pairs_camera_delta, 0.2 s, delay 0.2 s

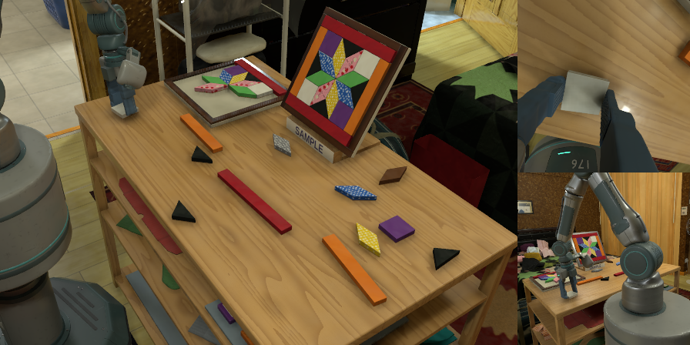R -357 -175 1555, 12 86 49, 70 28 -66, 54. Base. Camera 840, 2 -79 -61

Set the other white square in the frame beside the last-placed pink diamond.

position x=+38 y=-53 z=-3 rotation rx=-0.5 ry=+1.9 rz=+1.6 grip=-4 | base forward=+0 left=+0 turn_left=+0.0
